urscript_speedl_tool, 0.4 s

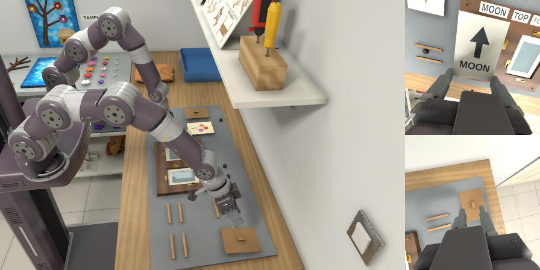R 130 777 576, 46 88 -8, 10 -14 -99, 32. L -134 806 986, 5 100 5, 19 4 -98, 89. Base. Camera 1709, 2 62 78, 100 -3 0

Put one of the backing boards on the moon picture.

speedl(in_tool([0.000, 0.018, 0.117, 0.32, -0.31, -0.03]), a=5) # right
rq_move(168) # right
speedl(in_tool([-0.004, 0.027, 0.044, 0.04, -0.05, 0.02]), a=5) # left
rq_move(29) # left
set_base([0.000, 0.000, 0.000])
